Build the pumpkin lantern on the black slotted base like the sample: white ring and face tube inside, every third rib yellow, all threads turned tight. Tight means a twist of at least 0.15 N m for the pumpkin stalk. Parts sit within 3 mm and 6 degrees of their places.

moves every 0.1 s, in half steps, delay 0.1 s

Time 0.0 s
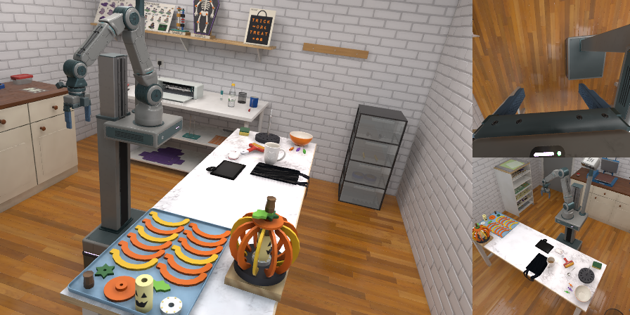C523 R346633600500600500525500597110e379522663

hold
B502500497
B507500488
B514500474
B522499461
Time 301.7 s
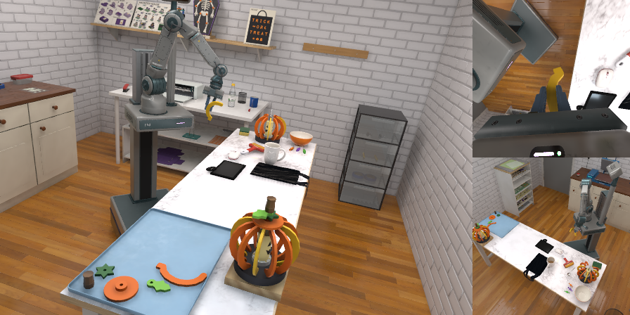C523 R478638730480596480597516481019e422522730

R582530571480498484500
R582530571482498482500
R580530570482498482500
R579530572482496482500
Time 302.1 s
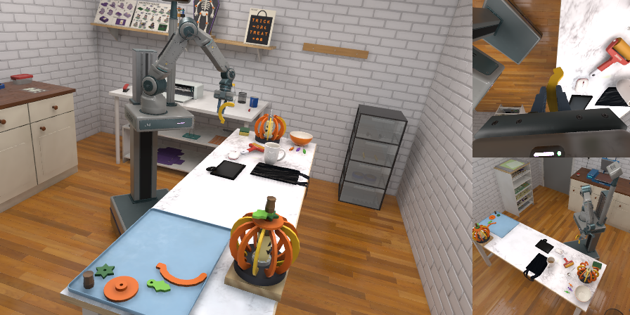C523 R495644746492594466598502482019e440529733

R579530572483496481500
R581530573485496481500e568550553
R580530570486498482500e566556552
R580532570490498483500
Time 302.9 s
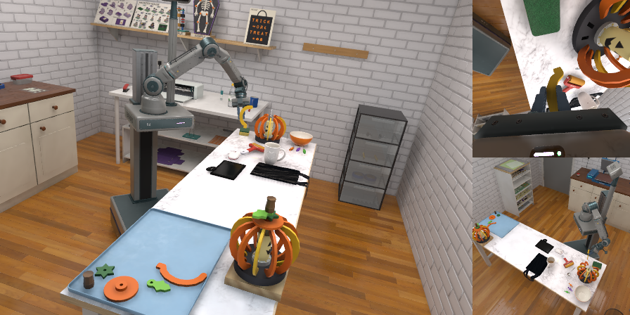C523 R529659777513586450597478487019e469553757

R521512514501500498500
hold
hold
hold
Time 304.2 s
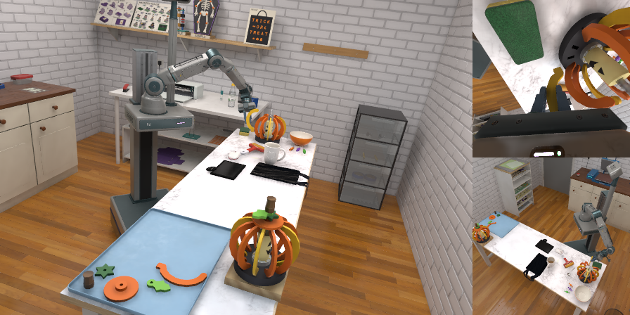C523 R540667785516579440595472488019e477570771

hold
hold
R500498500
hold
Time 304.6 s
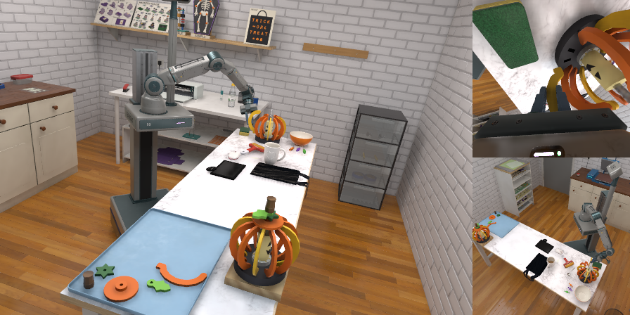C523 R543668784516579440595471488019e478572770

hold
hold
R521504500
R542506499
R544508498
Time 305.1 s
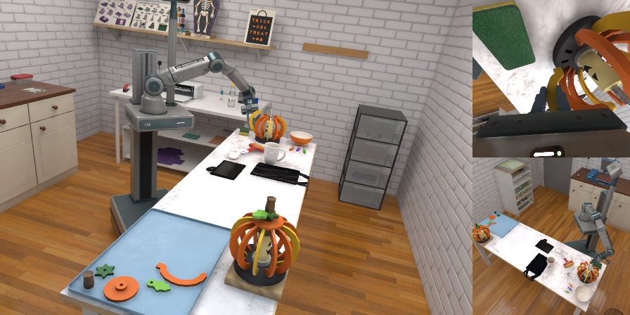C523 R546668784516579440595471488019e479574771

R534508497
R517504499
hold
hold
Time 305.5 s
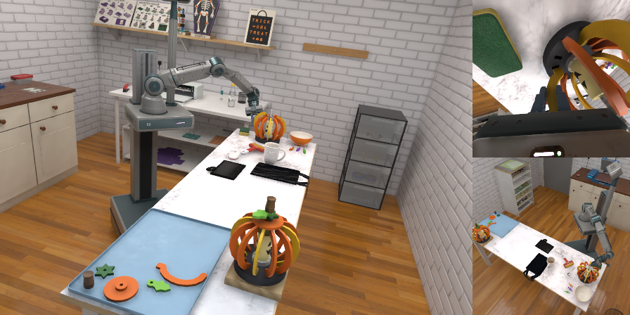C523 R552670784516579440595471488019e481581772

hold
R500500500
R500502500
R500504500
R500506500
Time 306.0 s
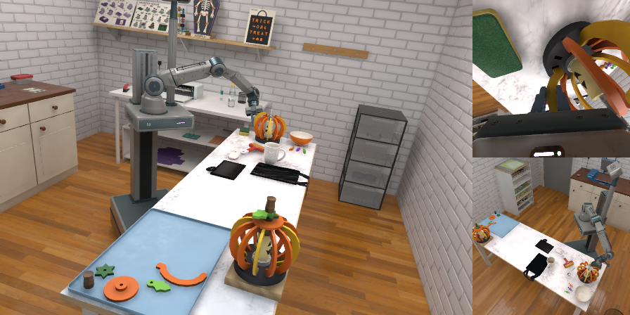C523 R552670784516579440595471488019e481581772

R500508500
R500508500
R500508500
R501512498
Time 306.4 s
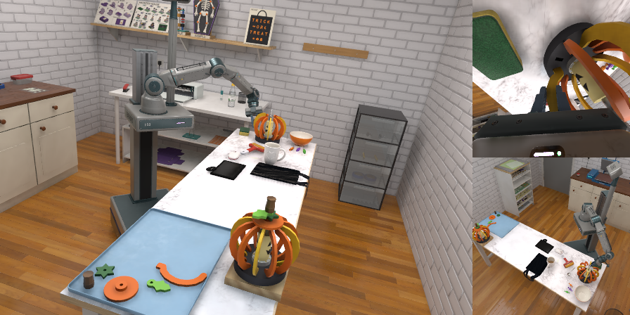C523 R552672784516579440595471488019e481582772

R502514499500500500500
R502512499
R500510500
R501510498
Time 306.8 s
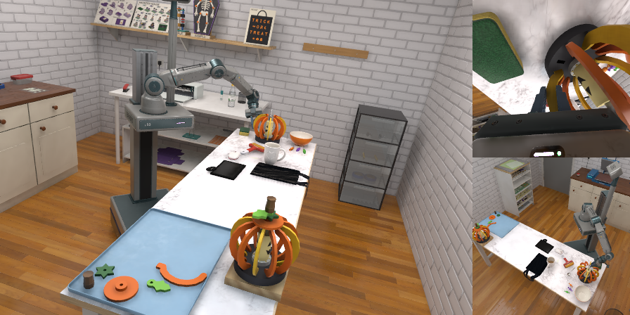C523 R552674784516579440595472488019e482583773

R501508498
R502508501
R502510501
R500500500
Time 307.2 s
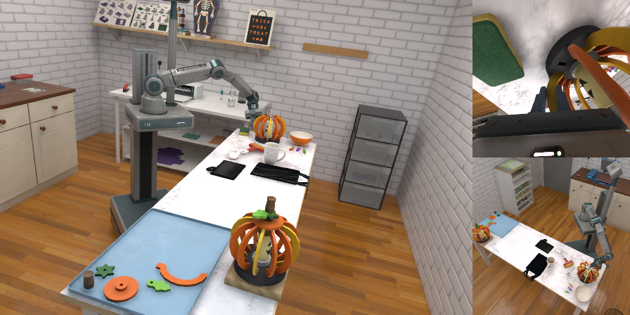C523 R552675784516578440595471488019e482584773

hold
hold
hold
hold
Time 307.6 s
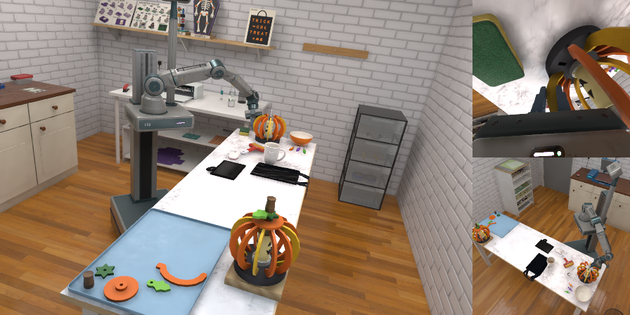C523 R552675784516579440595471488019e482584773

hold
R502500499500500500510
hold
hold
hold
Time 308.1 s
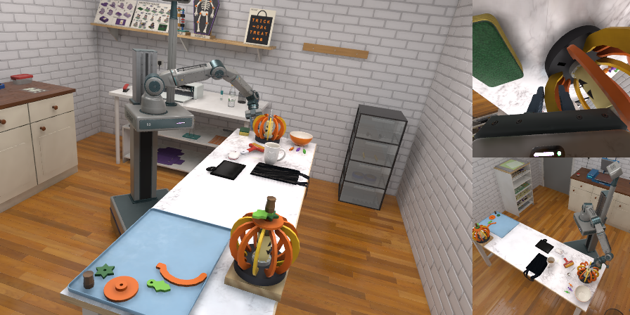C523 R552675784516579440595471488029e482584773

R498498501
R493494517
R486488534
R466476538503498503500
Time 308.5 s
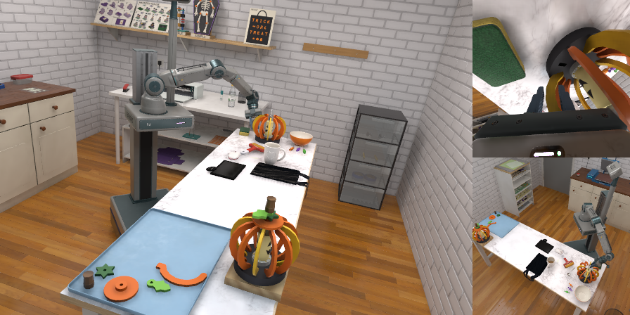C523 R551675786516579440595471488029e481584774

R441468531506496508500
R424464512510494517500
R416464495516492525500
R418466473519490530500e483428429
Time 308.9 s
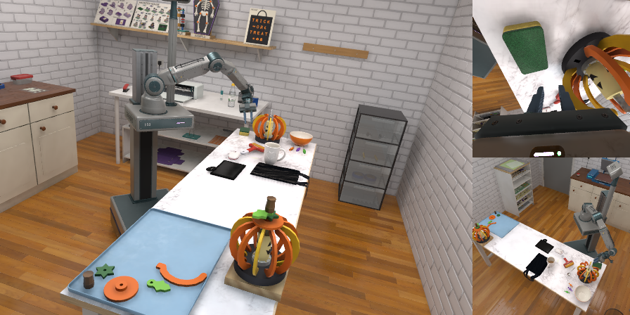C523 R538668791511583445598480490029e478574773

R422468459519490530500e484438418
R431470449519490530500
R437472443520488533500
R441472436520488533500
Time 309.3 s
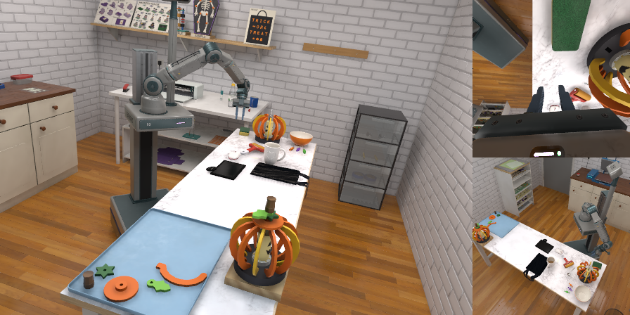C523 R522661782496590457600503497029e474559757

R444472432520490533500
R447472431520490533500e478476417
R449470431520490533500e477482419
R449470430519490530500e476486425
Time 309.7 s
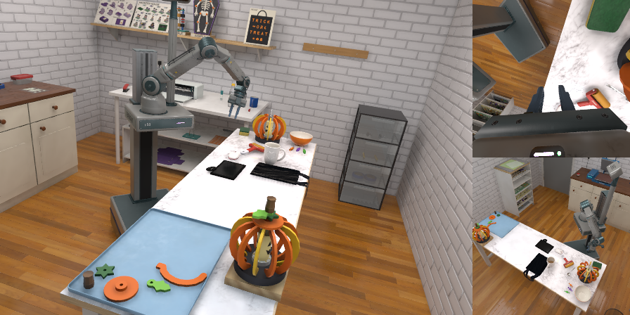C523 R511655768478593469596526508029e468552740

R449470430519488530500
R449470430518488532500
R449470430518490532500
R449470430519490530500
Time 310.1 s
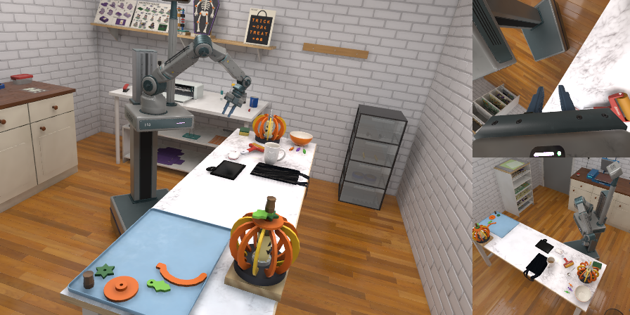C523 R500648753459589479587545521029e463548725

R449468430519490530500e475502441
R451468430518488532500
R452470428520488533500
R451468430519490530500
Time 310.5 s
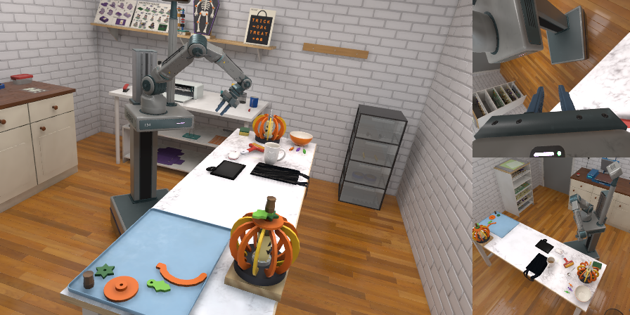C523 R489641737441580487573559535029e457548712

R450466428519490530500
R450466426517490528500e475504458
R450466426514490525500e472502459
R458472436510492517500
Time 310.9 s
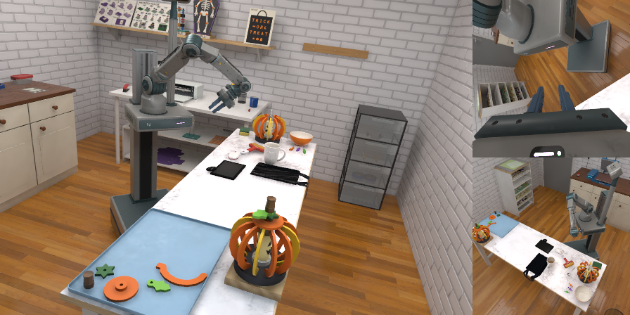C523 R479634721427567492556567548029e451548703

R469480454504496509500
R484488475
R494496490499500502500
hold
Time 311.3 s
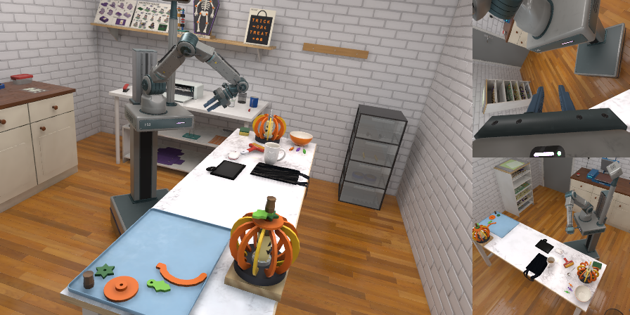C523 R473630713423563492550569552029e446547699

hold
hold
hold
B504500496
B512500489
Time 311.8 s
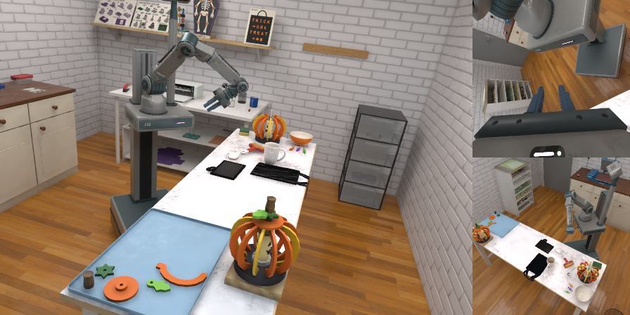C523 R473630712422563492550569552029e446547699

B523500478
B534499467
R499500496 B543498458
R499500496 B551498452
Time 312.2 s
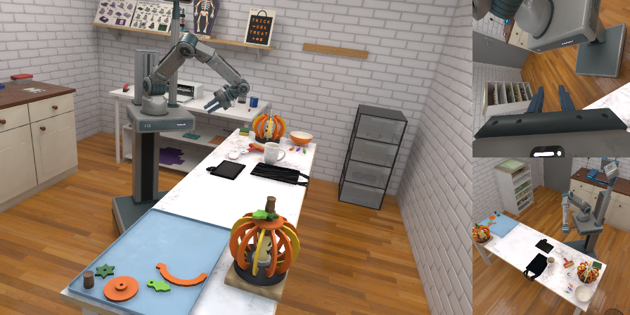C523 R475630700422563496553569549029e447547688

B557497449
B562497444
B565496440
B568496438
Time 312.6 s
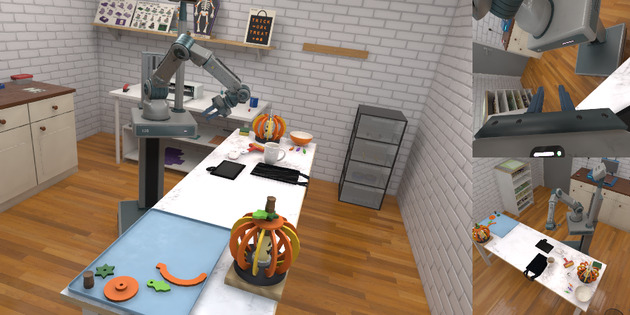C523 R474630665422562508560569540029e445547657

R498500499 B568496438
B566496440
B563496443
B558497447
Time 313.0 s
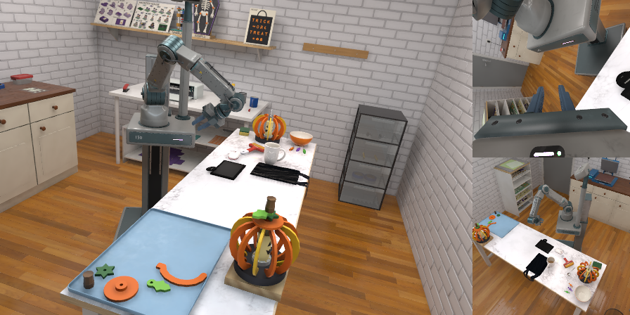C523 R466631623425562523566569528029e436547621

B552497454
B545498460
B536498469
B526499478
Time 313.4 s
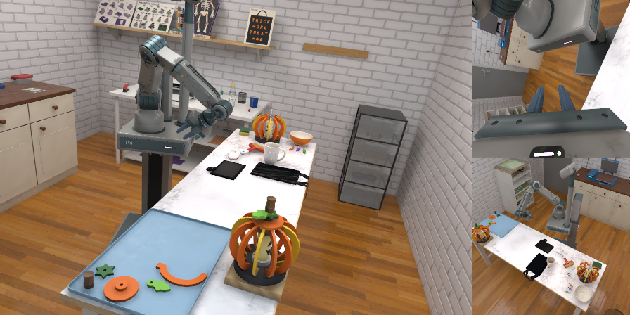C523 R455630592430562534570569518029e424547595

B516499487
R503498505
B505499501
B511499503
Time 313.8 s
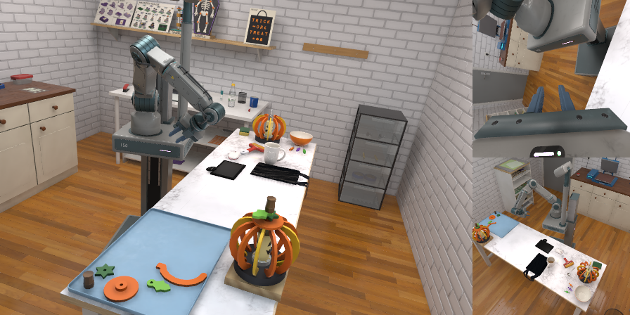C523 R450630582431563537571569515029e420547586

B520499506
B529500511
B536500517
R501500498 B543500520
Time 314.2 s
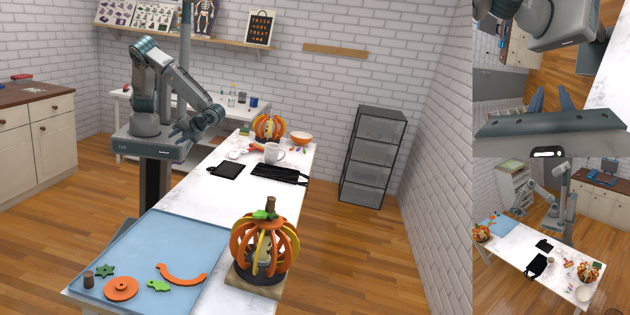C523 R451630575431563536571569515029e420547578

B549501522
B555501525
B559502526
B563502526
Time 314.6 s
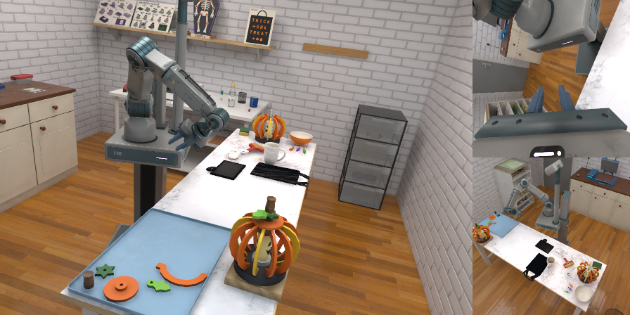C523 R454630557429563532570569519029e424547559

R500500500 B567502527
B570502526
B571503527
B571503528
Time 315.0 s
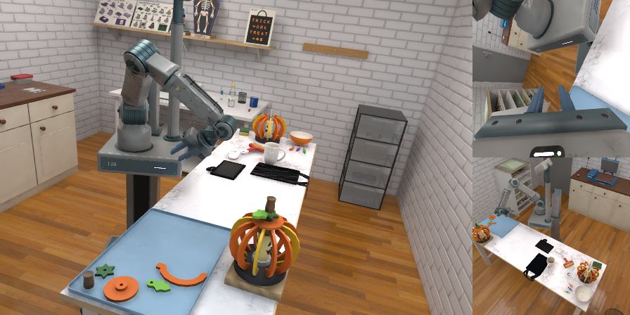C523 R461630532427563527568569524029e430547532

B571503526
B570502523
B567502522
B564502522
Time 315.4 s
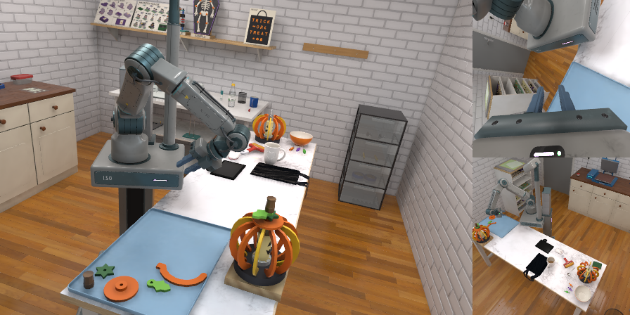C523 R470630506425563521566569530029e439547503

B560502522
B555502518
R498500499 B549502515
B543501513
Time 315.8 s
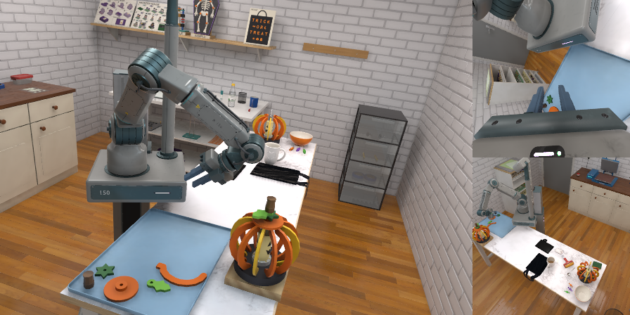C523 R479630484424563516564569534029e449547480

B536501511
B528501509
B521501507
B513501503
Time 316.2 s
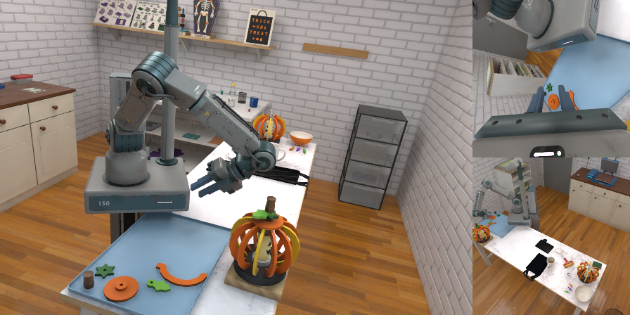C523 R485630471423562513562569537029e455547465

hold
hold
hold
hold
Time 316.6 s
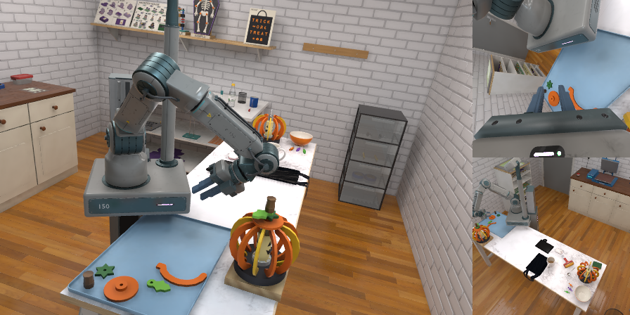C523 R486630468423563513562569537029e456547462

hold
R486516490504500499500 B500500500
R474534480511502497500
R468546474521504493500
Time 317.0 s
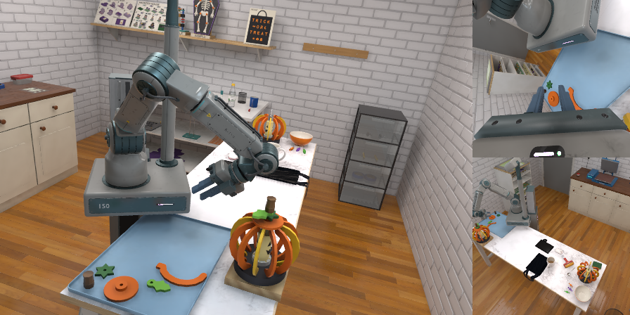C523 R485632468423563513562569538029e455547462

R468550474528504489500
R472554475532504488500
R474554474532504488500e466550445
R474556474532504490500
